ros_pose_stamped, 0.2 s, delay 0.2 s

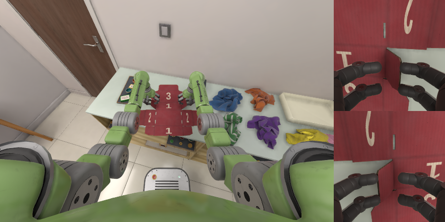R 629 -138 58, 1 18 -98, 1 98 18, 27, tips 18 -23 130, 18 20 130, -18 20 130, -18 -22 130. L 632 109 58, 1 -18 -98, 2 98 -18, 24, tips 18 21 129, 18 -19 130, -18 -19 130, -18 21 129. Base. Head 0 57. Camera 101 -1 765, 54 0 -84, 0 -100 0
right_pose: {position: {x: 0.6290, y: -0.1376, z: 0.0580}, orientation: {x: 0.006, y: 0.996, z: 0.090, w: 0.005}}
right_gripper: {position: 0.0266}
right_thumb: {thumb_x: 0.0184, thumb_y: -0.0227, thumb_z: 0.1300}
right_index: {index_x: 0.0184, index_y: 0.0199, index_z: 0.1303}
right_middle: {middle_x: -0.0184, middle_y: 0.0199, middle_z: 0.1303}
right_ring: {ring_x: -0.0184, ring_y: -0.0219, ring_z: 0.1299}
left_pose: {position: {x: 0.6322, y: 0.1088, z: 0.0581}, orientation: {x: 0.009, y: 0.996, z: -0.090, w: 0.004}}
left_gripper: {position: 0.0239}
left_thumb: {thumb_x: 0.0184, thumb_y: 0.0213, thumb_z: 0.1294}
left_index: {index_x: 0.0184, index_y: -0.0186, index_z: 0.1297}
left_middle: {middle_x: -0.0184, middle_y: -0.0186, middle_z: 0.1297}
left_ring: {ring_x: -0.0184, ring_y: 0.0213, ring_z: 0.1292}
base: {forward: 0.0000, left: 0.0000, turn_left: 0.000}
head: {pan: 0.001, tilt: 1.001}

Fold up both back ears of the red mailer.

right_pose: {position: {x: 0.6294, y: -0.0890, z: 0.0609}, orientation: {x: 0.007, y: 0.982, z: 0.188, w: 0.001}}
right_gripper: {position: 0.0142}
right_thumb: {thumb_x: 0.0184, thumb_y: -0.0166, thumb_z: 0.1288}
right_index: {index_x: 0.0184, index_y: 0.0127, index_z: 0.1272}
right_middle: {middle_x: -0.0184, middle_y: 0.0127, middle_z: 0.1272}
right_ring: {ring_x: -0.0184, ring_y: -0.0146, ring_z: 0.1277}
left_pose: {position: {x: 0.6312, y: 0.0610, z: 0.0617}, orientation: {x: 0.007, y: 0.983, z: -0.186, w: -0.001}}
left_gripper: {position: 0.0130}
left_thumb: {thumb_x: 0.0184, thumb_y: 0.0169, thumb_z: 0.1287}
left_index: {index_x: 0.0184, index_y: -0.0132, index_z: 0.1278}
left_middle: {middle_x: -0.0184, middle_y: -0.0132, middle_z: 0.1278}
left_ring: {ring_x: -0.0184, ring_y: 0.0143, ring_z: 0.1275}
head: {pan: 0.000, tilt: 1.001}
